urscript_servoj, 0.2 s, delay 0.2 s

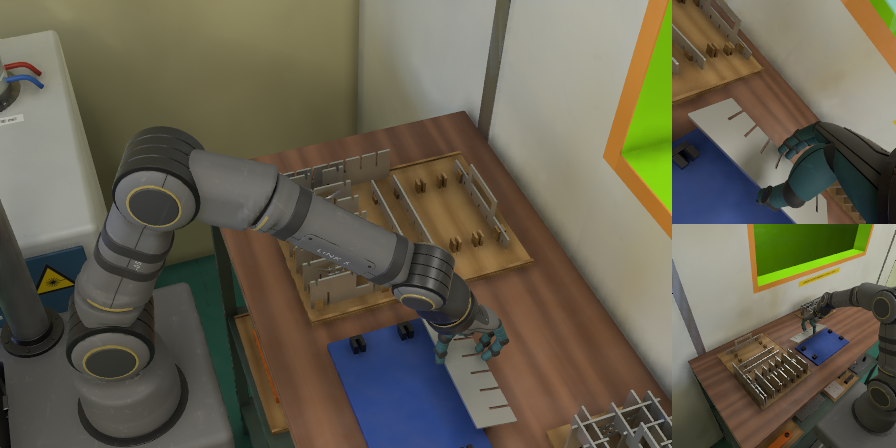R joints 9 14 -12 108 24 33 -37, 493 -118 60, -14 0 -99, 99 0 -14, 50, tips 13 7 105, 18 68 106, 3 70 106. Torso joints 492. Base. Camera 116 -702 1015, 22 65 -72, 95 -32 0
servoj([0.1630, 0.2524, -0.2099, 1.8861, 0.4129, 0.5674, -0.6527])
rq_move(97)
set_thumb([0.013, 0.007, 0.105])
set_index([0.018, 0.068, 0.106])
set_middle([0.003, 0.070, 0.106])
set_torso([0.492])
set_base([0.000, 0.000, 0.0000])

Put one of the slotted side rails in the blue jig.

servoj([0.3618, 0.0815, -0.0838, 2.1786, 0.9846, 0.3526, -1.2964])
rq_move(144)
set_thumb([0.014, 0.034, 0.100])
set_index([0.017, 0.049, 0.102])
set_middle([0.003, 0.058, 0.103])
